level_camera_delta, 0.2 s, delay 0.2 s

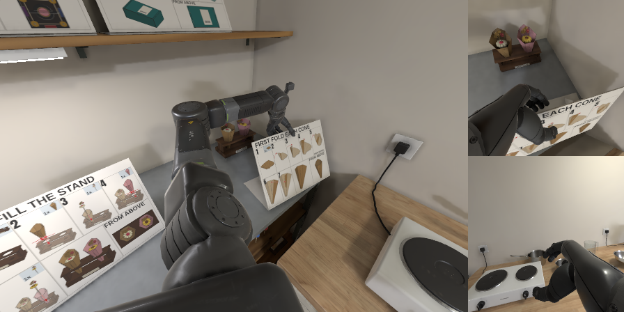R 463 242 -316, 15 58 80, 90 -41 13, 63, tips 15 8 125, 24 85 125, 6 85 125, -10 41 66, -22 39 60. L 236 385 686, 68 73 -4, 46 -47 -75, 46, tips 15 -16 125, 21 -77 126, 4 -78 125, -13 -78 122, -28 -80 110. Base. Head 75 36. Camera 637, 0 59 81, 100 0 0

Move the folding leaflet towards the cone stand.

R500500500500500500499t500500500i500500500m500500500r500500500l500500500 L502503499500500500494t500496500i500504500m500504500r500504500l500502500
